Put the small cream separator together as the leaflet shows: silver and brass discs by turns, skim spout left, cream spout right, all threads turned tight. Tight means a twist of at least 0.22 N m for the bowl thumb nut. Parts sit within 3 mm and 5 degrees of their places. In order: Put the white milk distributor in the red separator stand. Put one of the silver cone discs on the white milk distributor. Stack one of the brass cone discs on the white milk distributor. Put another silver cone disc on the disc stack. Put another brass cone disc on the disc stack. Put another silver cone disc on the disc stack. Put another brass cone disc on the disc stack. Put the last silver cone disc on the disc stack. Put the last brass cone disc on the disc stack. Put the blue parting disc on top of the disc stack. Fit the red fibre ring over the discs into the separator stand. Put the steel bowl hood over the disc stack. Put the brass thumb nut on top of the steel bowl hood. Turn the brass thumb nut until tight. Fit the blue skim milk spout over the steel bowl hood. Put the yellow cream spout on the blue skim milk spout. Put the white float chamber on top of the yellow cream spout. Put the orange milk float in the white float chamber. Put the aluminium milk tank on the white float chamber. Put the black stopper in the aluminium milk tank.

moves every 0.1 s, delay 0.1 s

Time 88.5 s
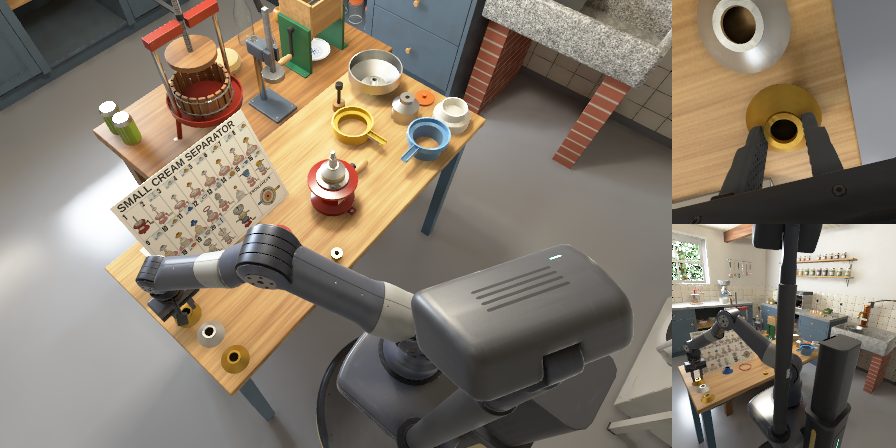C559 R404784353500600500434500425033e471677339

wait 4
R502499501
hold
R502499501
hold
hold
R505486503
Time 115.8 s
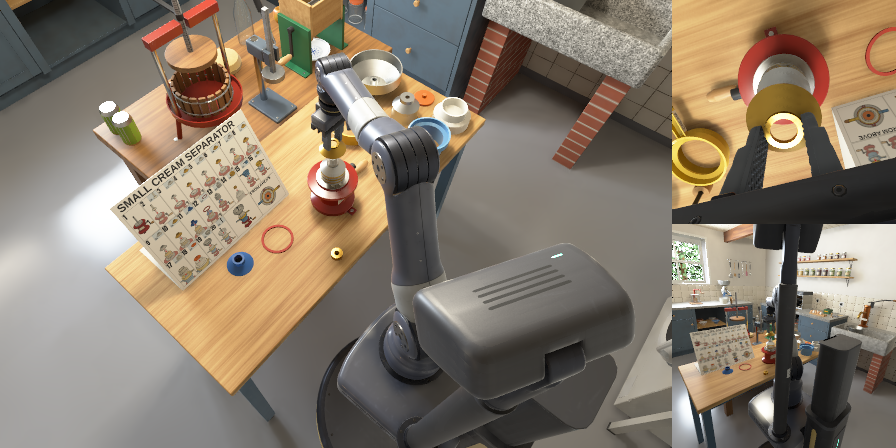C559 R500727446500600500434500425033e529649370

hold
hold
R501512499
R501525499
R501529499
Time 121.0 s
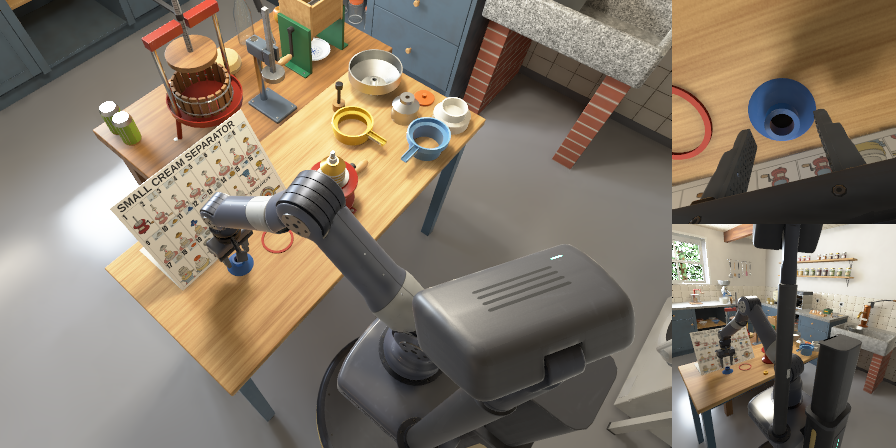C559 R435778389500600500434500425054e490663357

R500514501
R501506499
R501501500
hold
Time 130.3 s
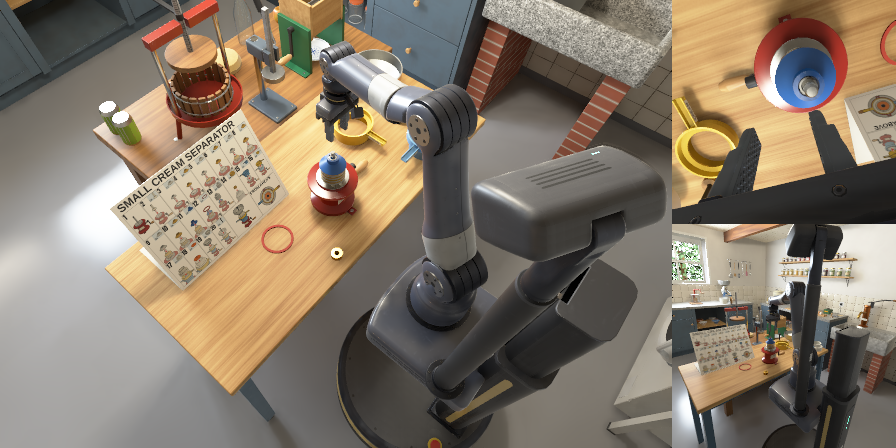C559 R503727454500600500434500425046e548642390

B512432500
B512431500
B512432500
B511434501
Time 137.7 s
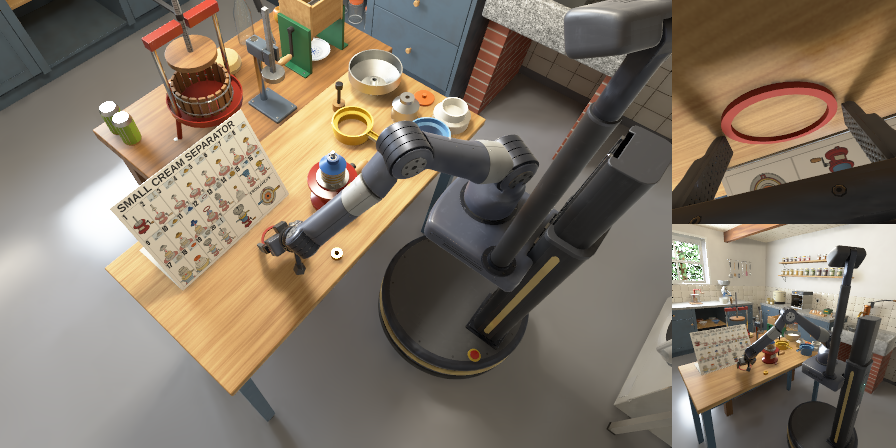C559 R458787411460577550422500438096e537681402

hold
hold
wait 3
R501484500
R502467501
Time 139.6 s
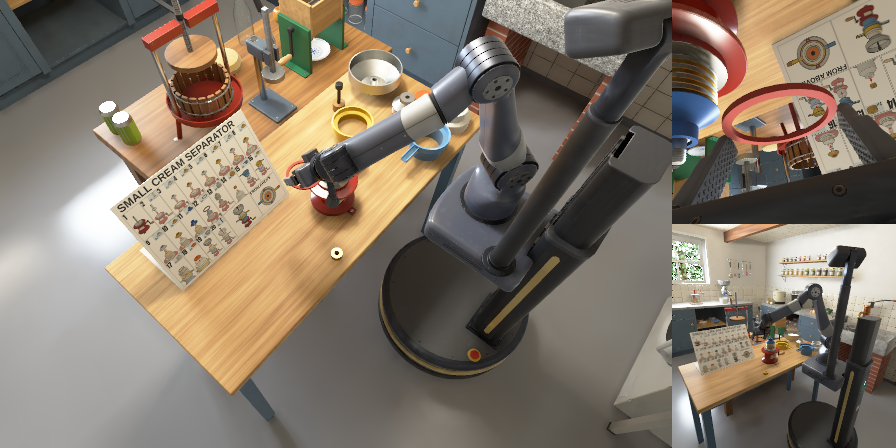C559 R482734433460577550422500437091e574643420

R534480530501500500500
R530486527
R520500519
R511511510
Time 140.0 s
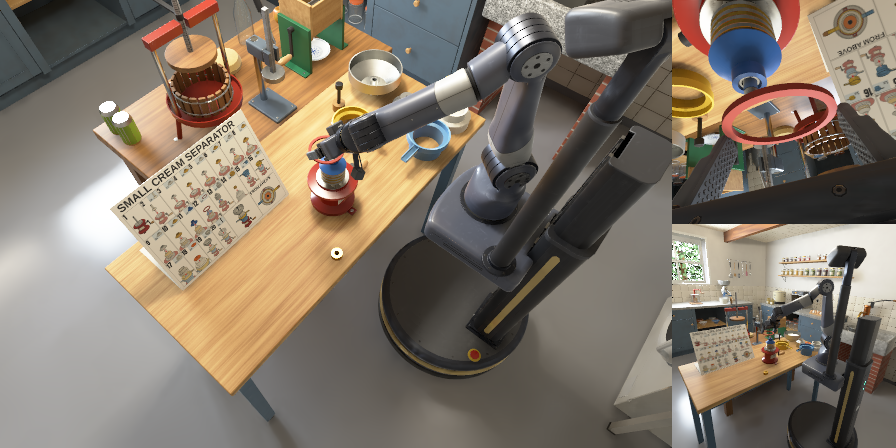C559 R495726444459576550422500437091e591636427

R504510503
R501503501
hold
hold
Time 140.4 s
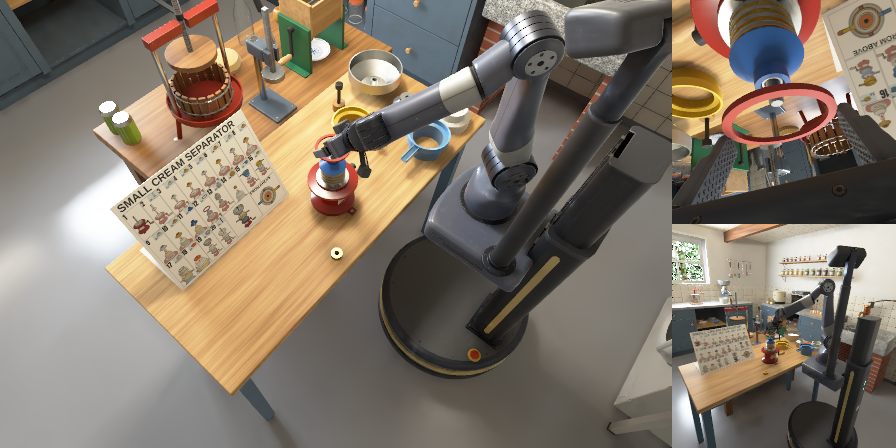C559 R499729448460576550422500437091e591636427

R501514501
R502529501
R501534501
R501531500
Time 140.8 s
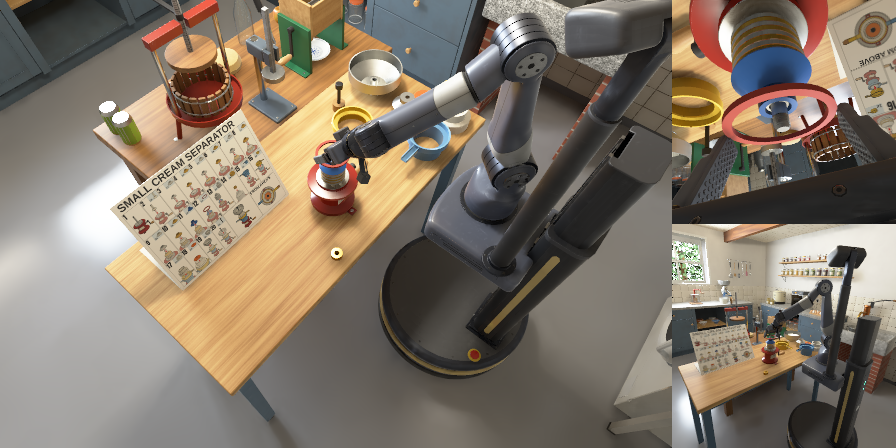C559 R499737448460576551422500437091e587637427

R502525500
R501521500
R501525501
R501530501
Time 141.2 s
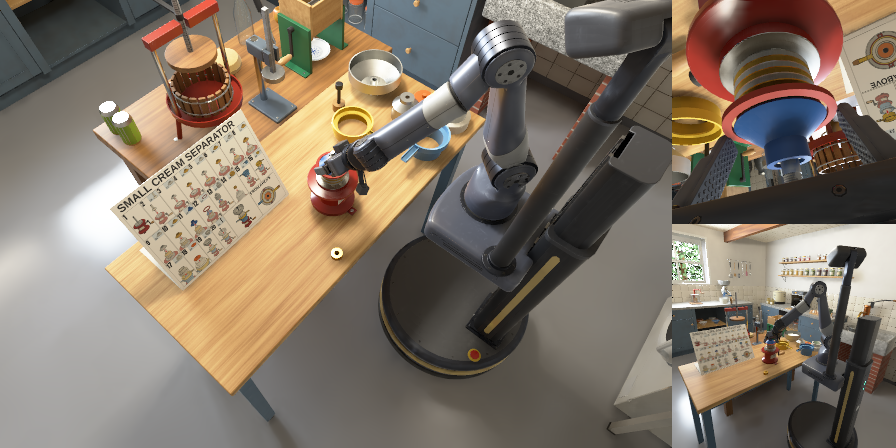C559 R499749448460576550422500437091e579640426

R501524500
R502514500
R502506500
hold
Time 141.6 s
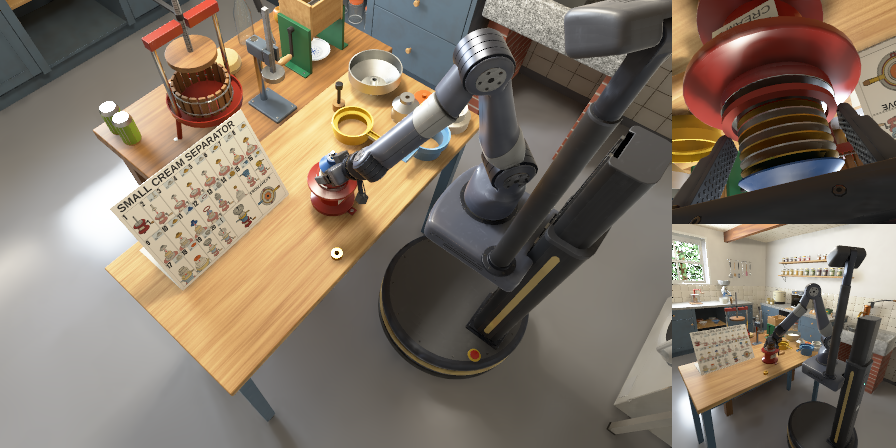C559 R499758448459576550422500437091e571644425

hold
hold
R500501500
R500502500
hold
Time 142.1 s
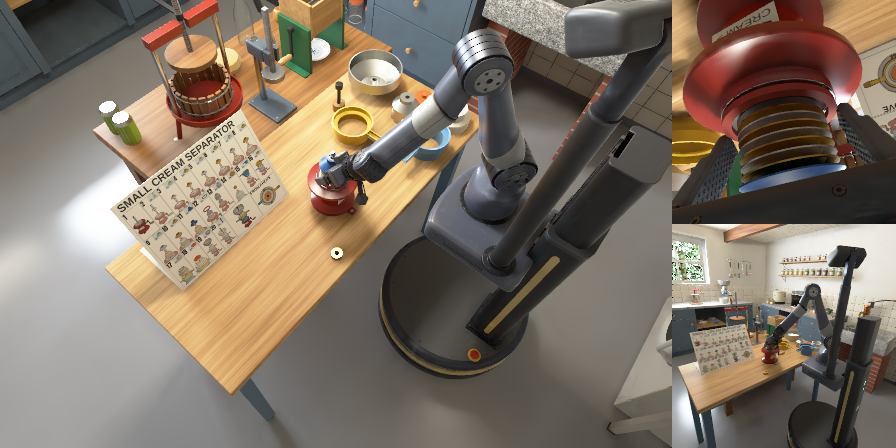C559 R499758448460576550422500437091e570644424

R501499500500500500512
hold
hold
hold
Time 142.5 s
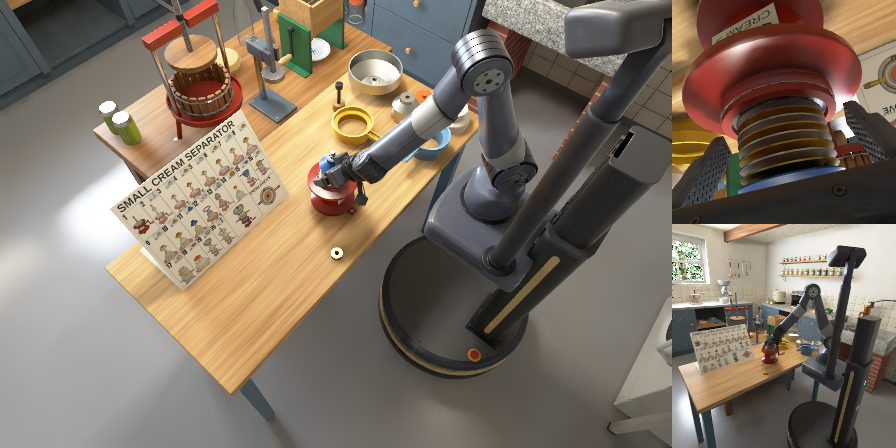C559 R499759448460576550422500437103e570644424

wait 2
R501485501
R500469501
R501457501
R502451502
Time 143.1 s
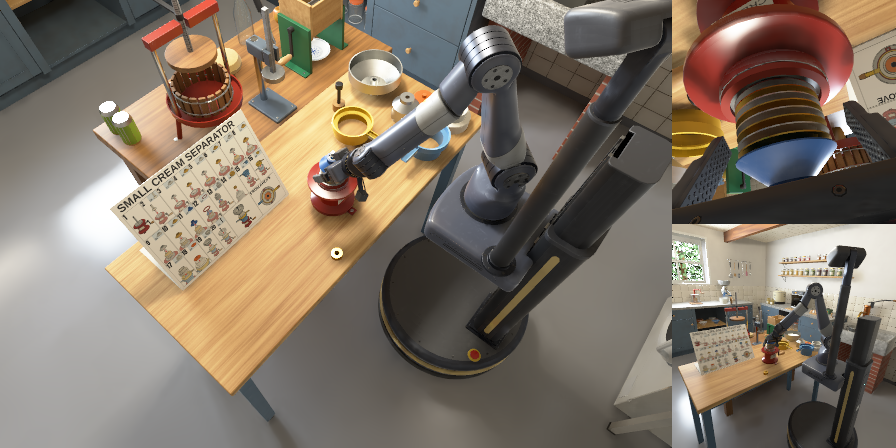C559 R499754448460576550422500437103e575642425

R506452507498500499500
R511460515497499498465
R519474527496499496500
R525489535495498495500
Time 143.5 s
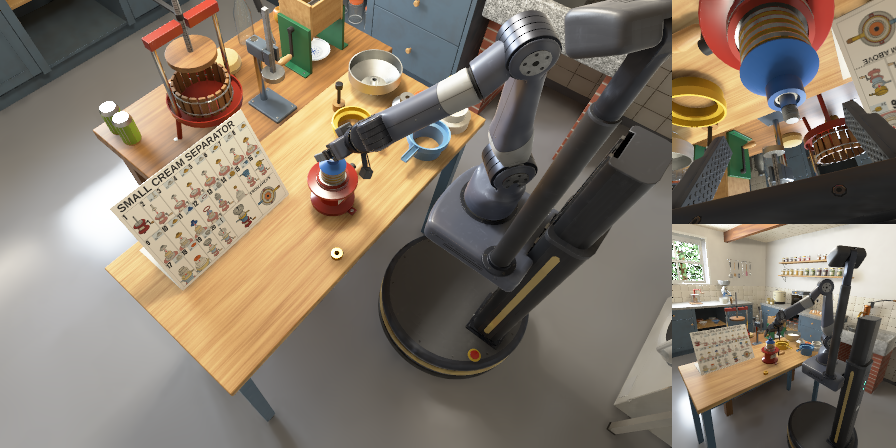C559 R501734450460578549422500437102e592636428

R529502539494498494500
R530510540493498494500
R530514540493498493500
R530514540494498493500
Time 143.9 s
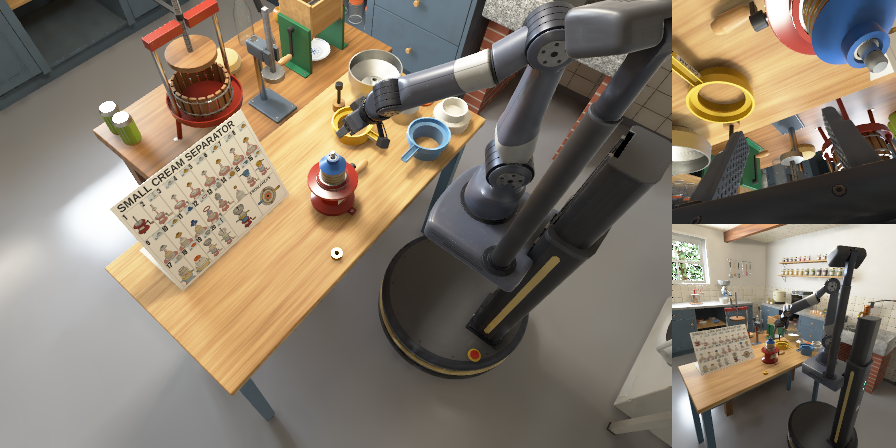C559 R513732467467586539424500435068e601635431

R531515541494498493500
R531516540494497494500
R531516540494497494500
R531515540494498493500
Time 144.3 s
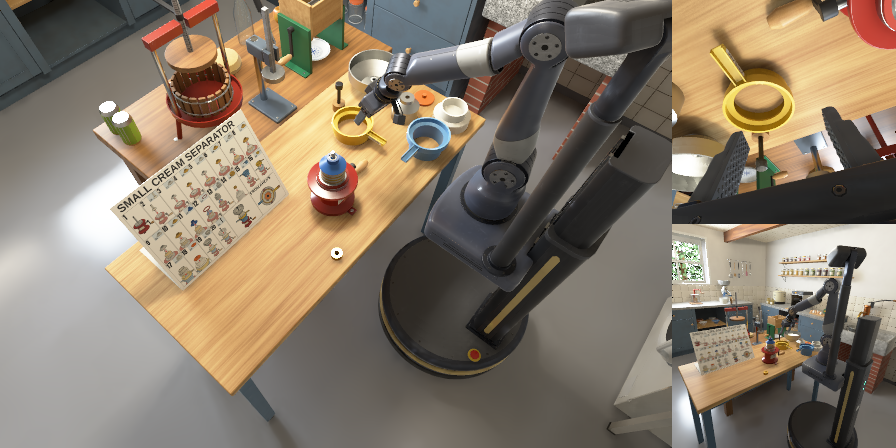C559 R525738482473592530426501432068e601635435

R530514539494498493500
R531515540494497493500
R531515540494497493500
R531515540494498493500
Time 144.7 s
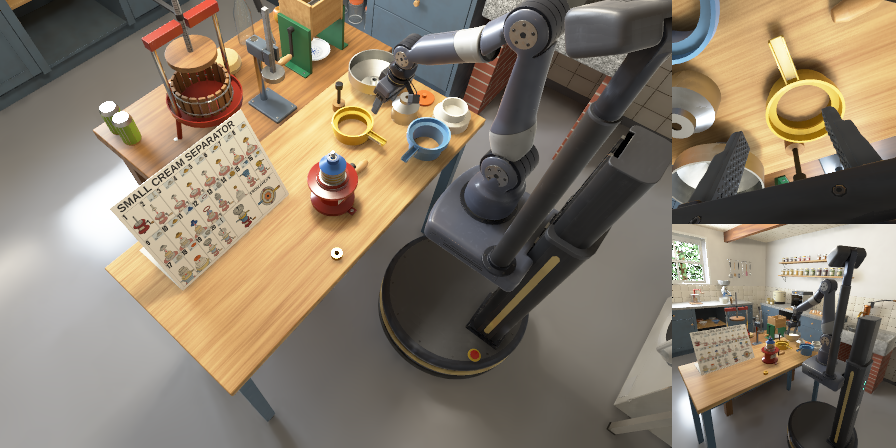C559 R540746502483597518429500429068e597637445

R530515539494498493500
R530515539494498493500
R531516539494498493500
R529516536495498493500
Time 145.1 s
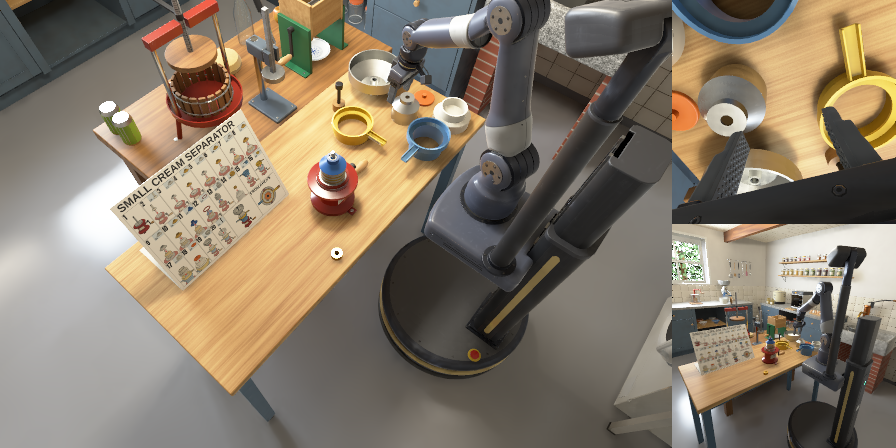C559 R553753519492599507432500427068e593641460

R522517527496498495500
R514517517497499497500
R507510508
R502503501
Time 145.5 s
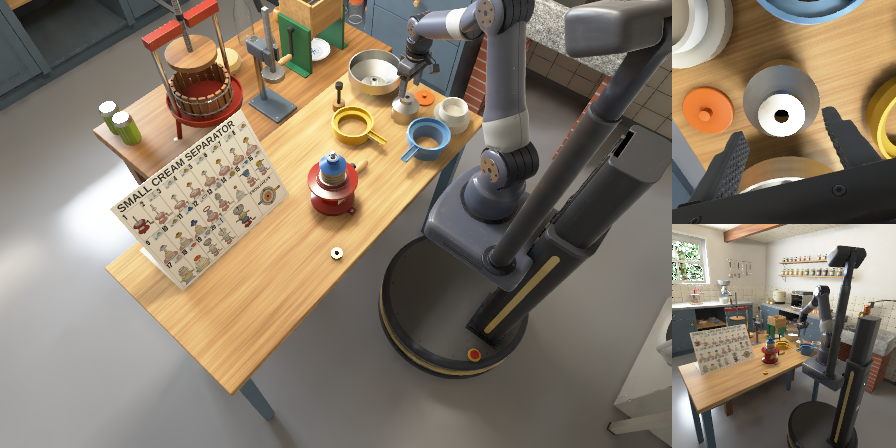C559 R563760531499600500434499425068e591648473

hold
hold
hold
hold
hold
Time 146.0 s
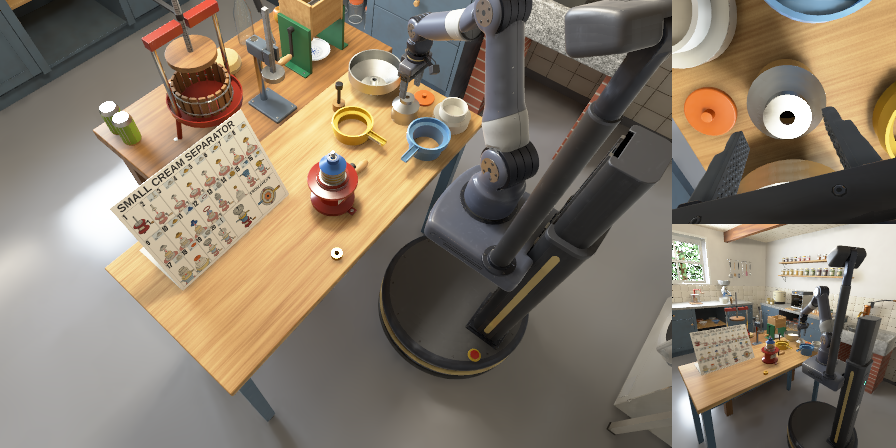C559 R563761532500600500434500425068e591648474

R499500499
hold
hold
hold
R500511499
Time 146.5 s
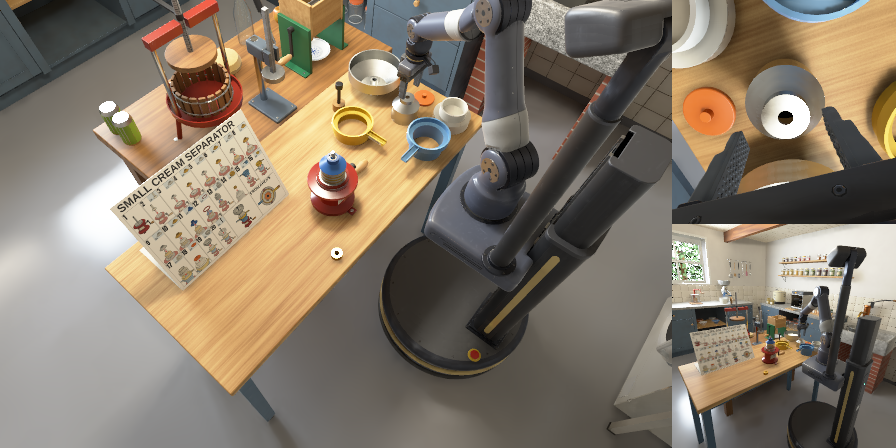C559 R563761532500600500434500425068e591648474

R499522499
R499521499
R500513499
R501506499
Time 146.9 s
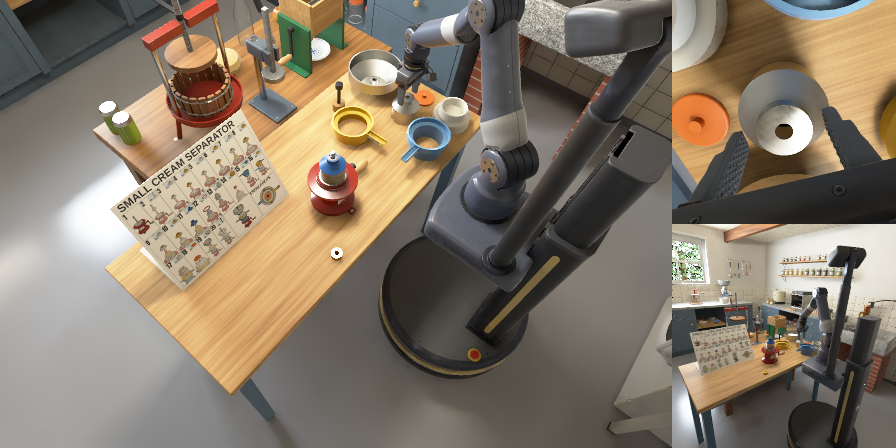C559 R562769532500600500434500425068e589651477

hold
hold
R500500500500500500467
hold
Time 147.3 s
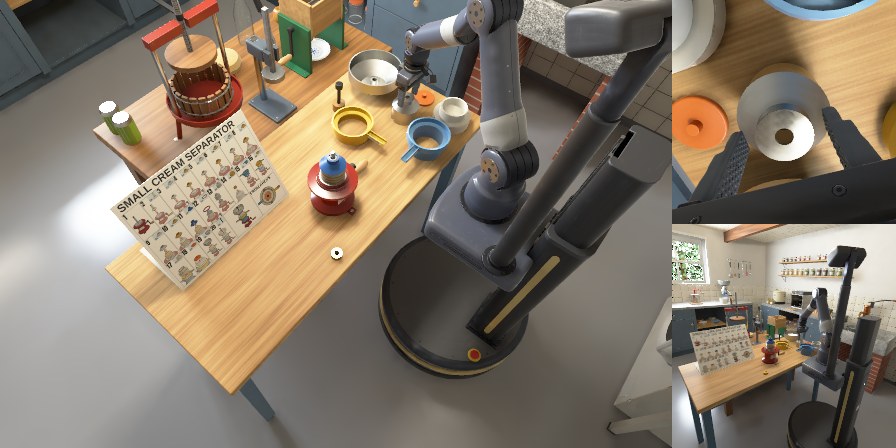C559 R563770531500600500434500425068e589651478

hold
hold
hold
hold
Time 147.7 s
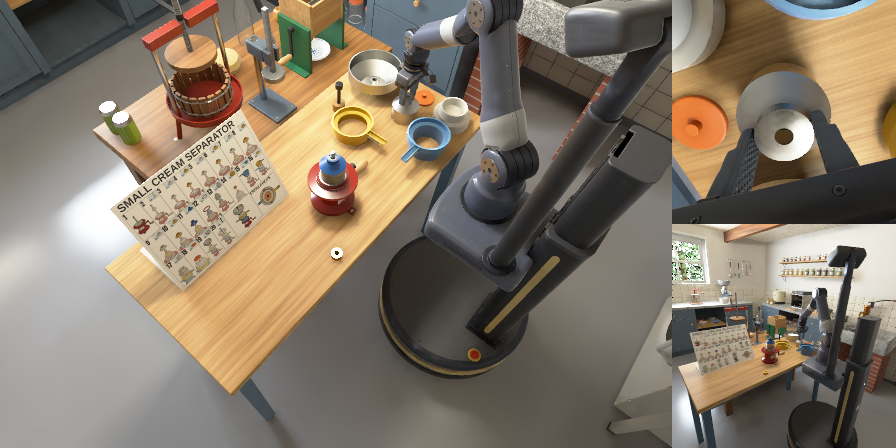C559 R562770531500600500434500425048e588652478

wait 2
R498485496
R494472490
R486466479
R478467469
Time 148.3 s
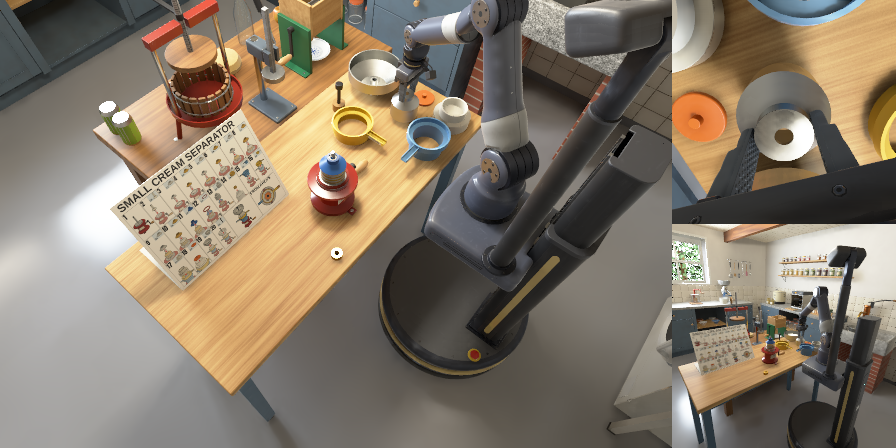C559 R560762528500600500434500425047e589649474

R474471463
R472473461
R472474461
R472473461
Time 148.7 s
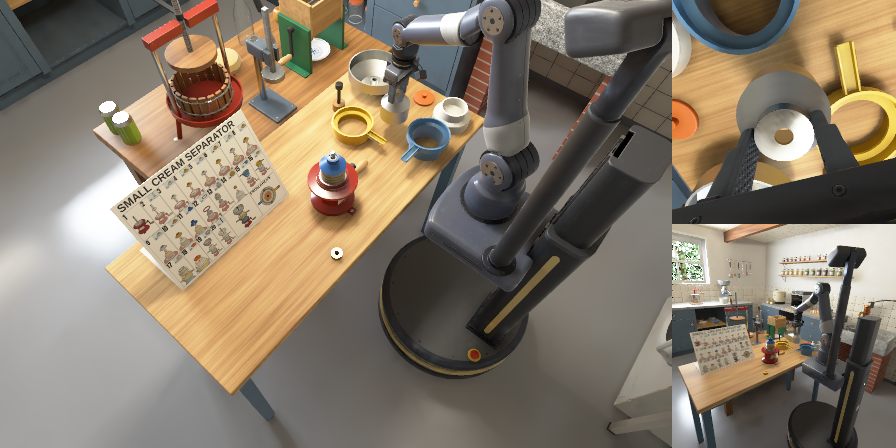C559 R549750513500600500434500425047e590642460

R473474462
R473475462
R472474461
R472474462
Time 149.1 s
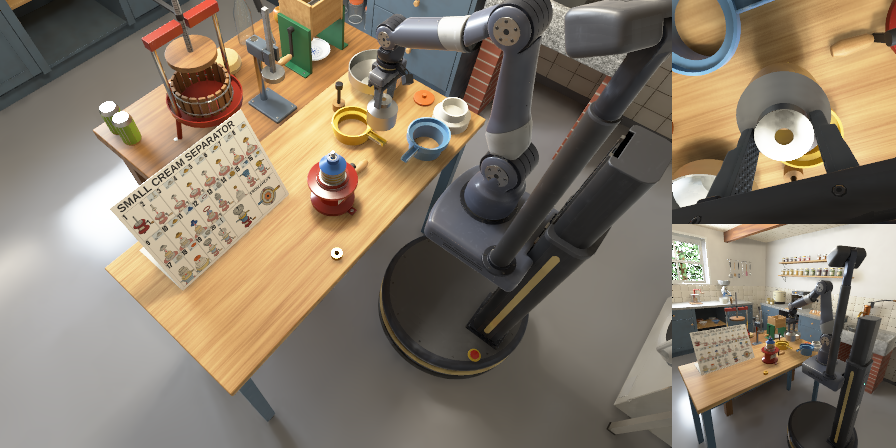C559 R538740498500600500434500425047e591638448

R471474462
R473475462499499500500
R473474462
R472473461
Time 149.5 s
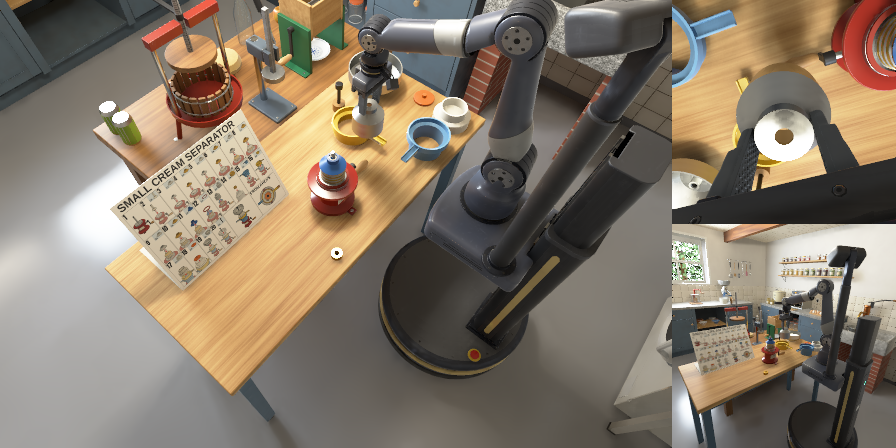C559 R526729481500600500434501425047e592637441

R472474462
R472475463
R472475462
R473475462
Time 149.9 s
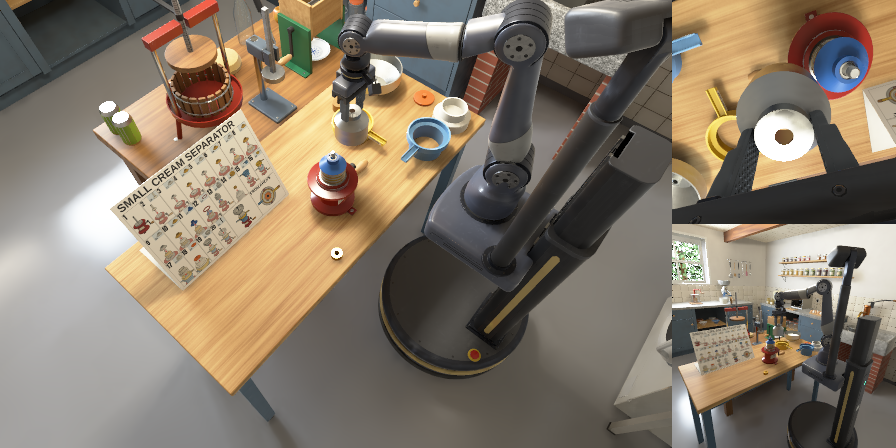C559 R512716462500600500434501425047e590637437

R474479464
R478487468
R485500479
R493511490
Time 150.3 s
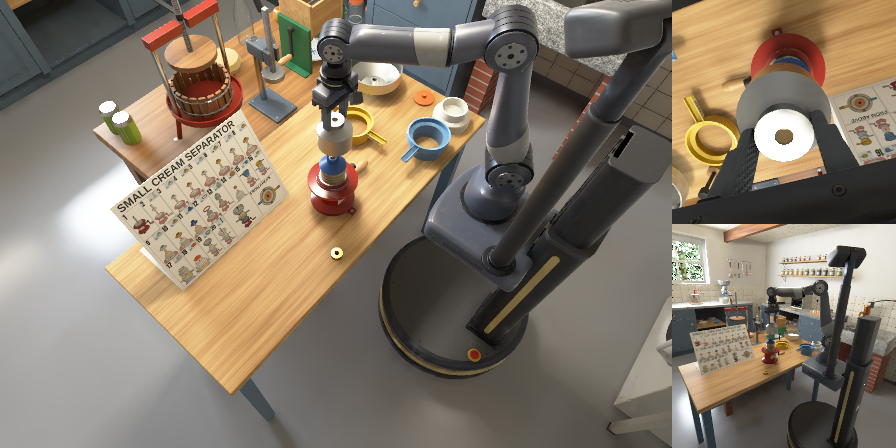C559 R501709447500600501434501425047e584639434

R499509497
hold
R501499501
hold
